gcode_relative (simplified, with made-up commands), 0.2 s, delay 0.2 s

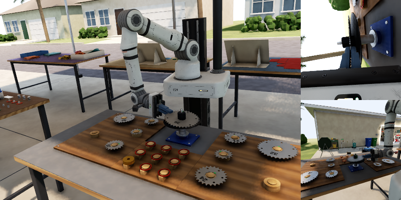R 469 24 100, 45 88 -14, -7 -12 -99, 1. Base. Camera 1446 383 514, -86 -40 -32, -39 92 -9

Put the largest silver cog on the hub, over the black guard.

G91 G1 X-0.3 Y-0.9 Z-0.2 A0.0 B0.0 C0.0 S13.7
